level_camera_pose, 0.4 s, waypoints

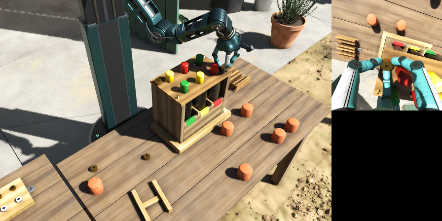R 251 744 987, 0 100 0, -90 0 -44, 26, tips 0 -21 151, 19 11 151, -18 10 151. Base. Camera 1037, 0 72 70, 100 0 0
R563686497500600500410500456026t500500500i500500500m500500500 B500500500

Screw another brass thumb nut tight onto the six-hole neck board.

R563686497500600499421500439008t500509497i488492494m512493495
